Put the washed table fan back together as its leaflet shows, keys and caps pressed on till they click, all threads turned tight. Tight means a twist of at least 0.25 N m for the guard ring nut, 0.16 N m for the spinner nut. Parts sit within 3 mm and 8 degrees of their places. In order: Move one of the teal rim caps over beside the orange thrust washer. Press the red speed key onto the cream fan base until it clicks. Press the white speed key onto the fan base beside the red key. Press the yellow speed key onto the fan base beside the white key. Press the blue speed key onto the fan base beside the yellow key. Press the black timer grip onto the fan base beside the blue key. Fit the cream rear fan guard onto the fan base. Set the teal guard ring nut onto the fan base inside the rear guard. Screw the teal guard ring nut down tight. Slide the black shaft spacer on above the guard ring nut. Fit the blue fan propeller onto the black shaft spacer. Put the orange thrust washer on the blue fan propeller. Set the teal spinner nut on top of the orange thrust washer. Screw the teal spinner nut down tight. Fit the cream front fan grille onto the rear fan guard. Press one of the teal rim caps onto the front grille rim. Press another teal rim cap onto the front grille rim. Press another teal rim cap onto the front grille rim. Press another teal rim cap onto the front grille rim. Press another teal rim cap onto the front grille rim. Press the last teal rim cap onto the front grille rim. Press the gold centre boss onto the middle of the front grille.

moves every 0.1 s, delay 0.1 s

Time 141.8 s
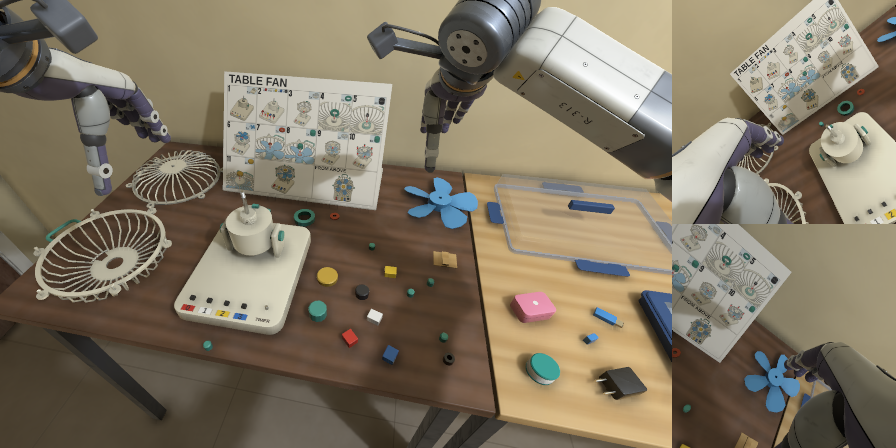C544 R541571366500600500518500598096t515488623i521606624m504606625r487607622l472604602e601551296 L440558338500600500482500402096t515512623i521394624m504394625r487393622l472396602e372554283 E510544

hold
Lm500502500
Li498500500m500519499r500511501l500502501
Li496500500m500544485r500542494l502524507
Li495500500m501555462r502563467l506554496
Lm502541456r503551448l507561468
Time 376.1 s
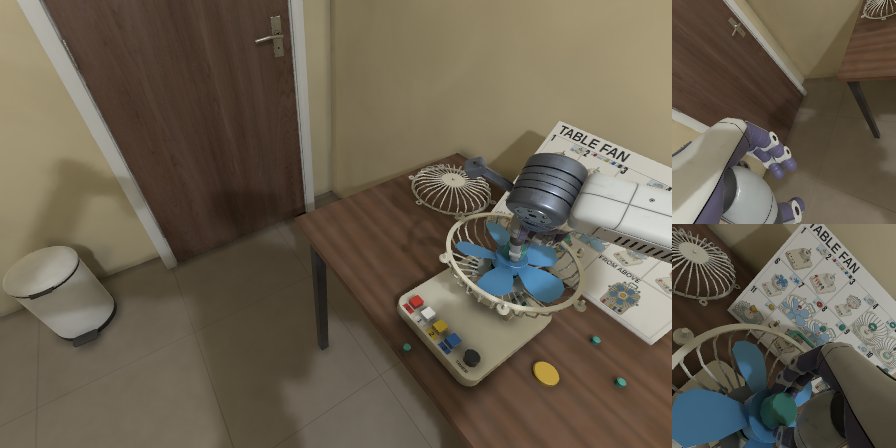C544 R585614349500600500576500565023t505528623i525565625m507567625r490543556l478541551e626559274 L402554305501600500481500402026t515474624i524433626m506433625r490460566l478461559e366551220 E510544

Rt500495500i500504500m500505500
Rt505489500i500510500m500510500r500499502l500499501
Rt508491501i499512500m499506500r500498506l500498505
Rt508495501i499506501r500500505
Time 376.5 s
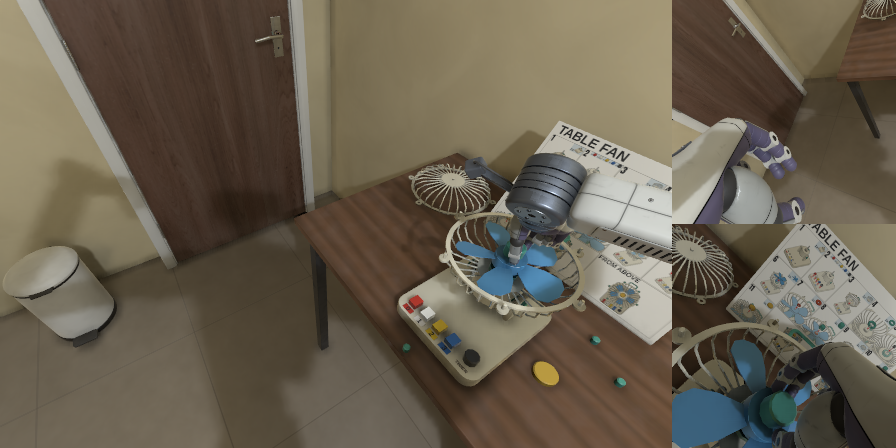C544 R585614349500600500576500564035t505522623i525570625m507573625r490542557l478541551e626559274 L402554305501600500481500402026t515474624i524433626m506433625r490460566l478461559e366551220 E510544

Rt506500501i499500501r500499503
Rm500499500r500500502l501500502
Rr500500502
Rt501501500r500500502l500500502
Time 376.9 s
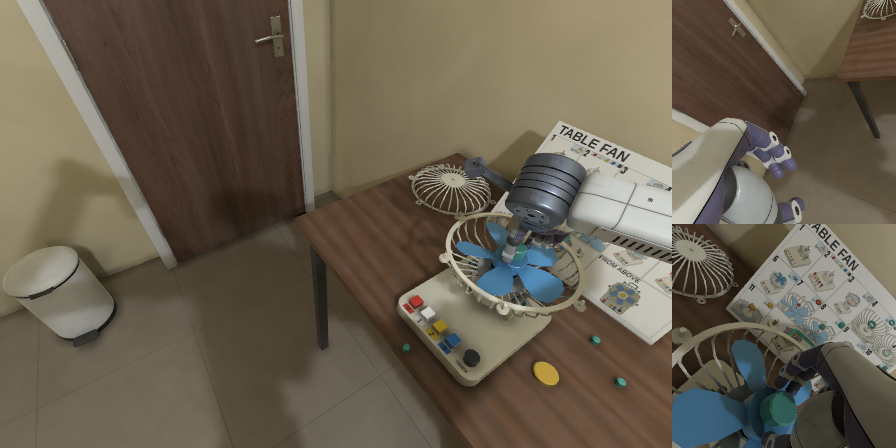C544 R585614349500600500577500564043t514517625i524575626m506576625r490541562l479539557e626559274 L402554305501600500481500402026t515474624i524433626m506433625r490460566l478461559e366551220 E510544

Rr500500502l500500502
Rr500500502
R500496500r500500502l501500501
R500486500r500499501
R500476500r500499501l500500501
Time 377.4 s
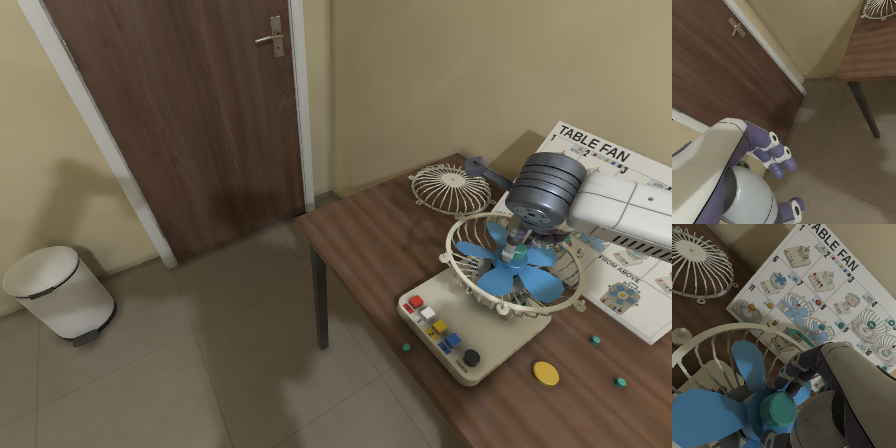C544 R585612349500600500577500564042t515518625i524575626m506575625r490541566l479539559e626558274 L402554305501600500481500402026t515474624i524433626m506433625r490460566l478461559e366551220 E510544

R500470500e500485499
R500474500e500485500
R500484500
hold
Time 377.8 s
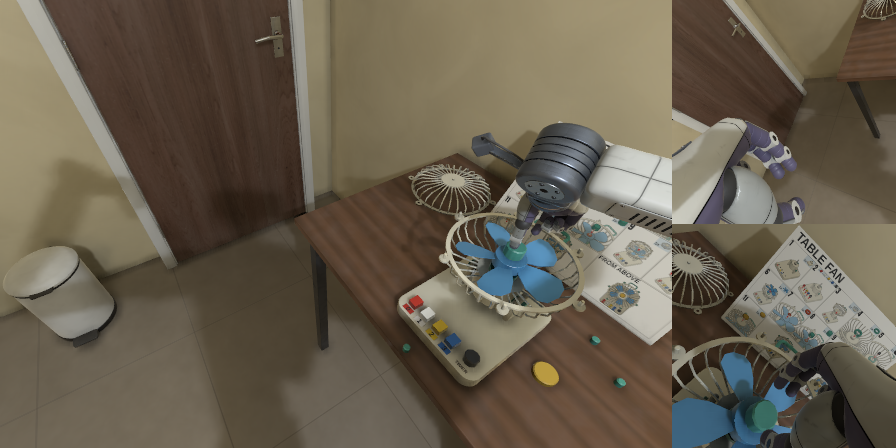C544 R585603349500600500577500564042t515518625i524575626m506575625r490540566l478539560e626554274 L402555305501600500481500402026t515474624i524433626m506433625r490460566l478461559e366551220 E510544

R500500500
hold
hold
B500500505
B499499516
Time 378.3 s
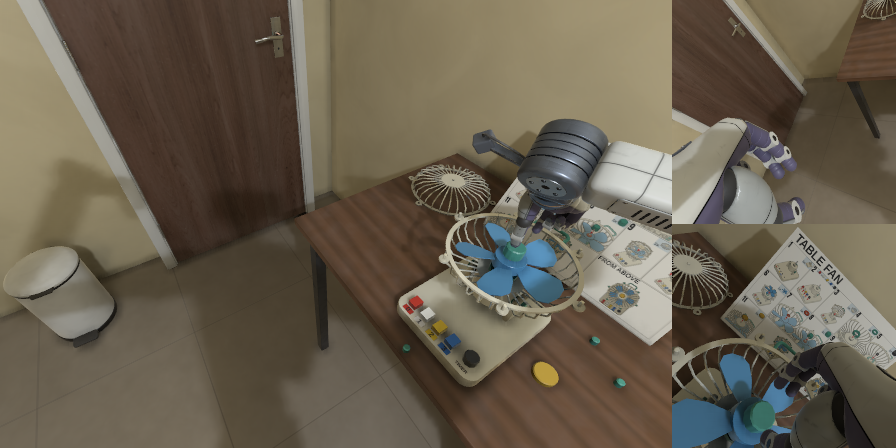C544 R585603349500600500577500564042t515518625i524575626m506575625r490540566l478539560e626554274 L402555305501600500481500402026t515474624i524433626m506433625r490460566l478461559e366552220 E510544

B499499531
B498498545
B498498557
B497498566
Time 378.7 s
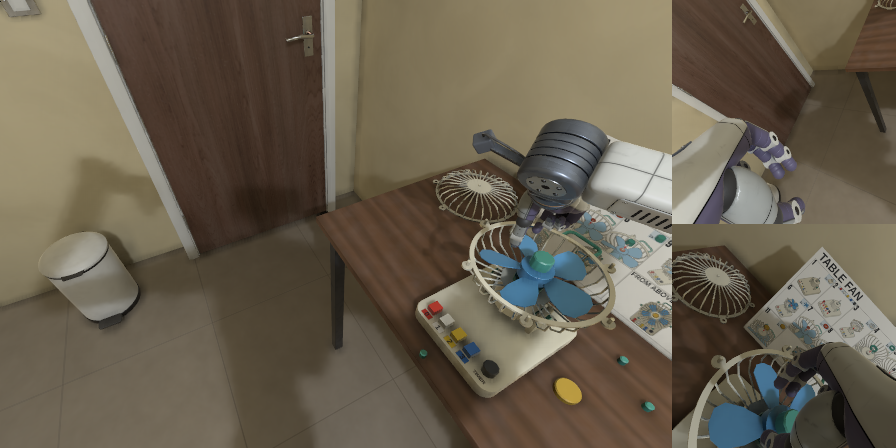C544 R585603349500600500577500564042t515518625i524575626m506575625r490540566l478539560e626554274 L402555305501600500481500402026t515474624i524433626m506433625r490460566l478461559e366552220 E510544

B497498574
B496498578
B496498579
B496498577
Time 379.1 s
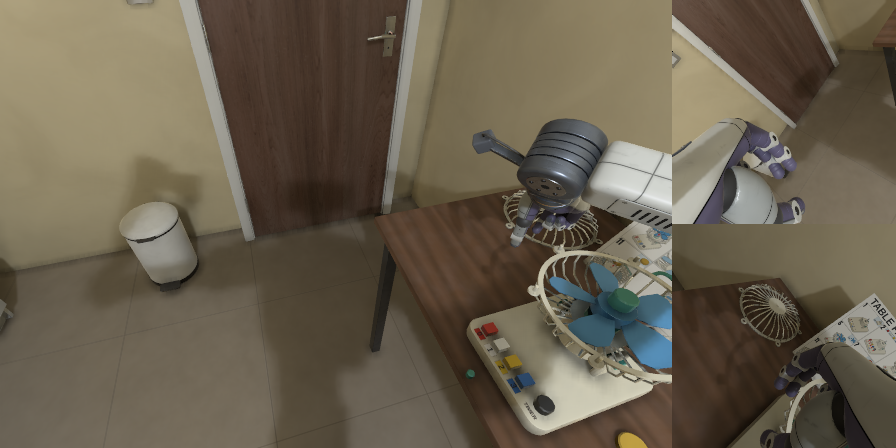C544 R585603349500600499577501564042t515518625i524575626m506575625r490540566l478539560e627554271 L402555305501600500481500402026t515474624i524433626m506433625r490460566l478461559e366552223 E510544

B496498575
B496499568
B497499559
B498499548
